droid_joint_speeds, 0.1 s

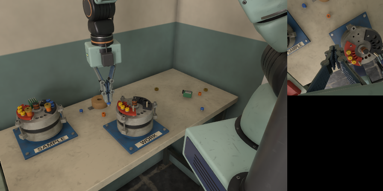R joints -58 33 -26 107 20 44 14, 406 290 149, 1 1 -100, 12 -99 -1, 1. Torso joints 377. Base. Camera -203 349 513, 82 -25 -52, -29 -96 0

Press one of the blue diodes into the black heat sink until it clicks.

[0.15, -0.50, -0.19, 0.52, -0.15, -0.06, -0.34, 1.00, -0.001, 0.000, 0.000, 0.00]
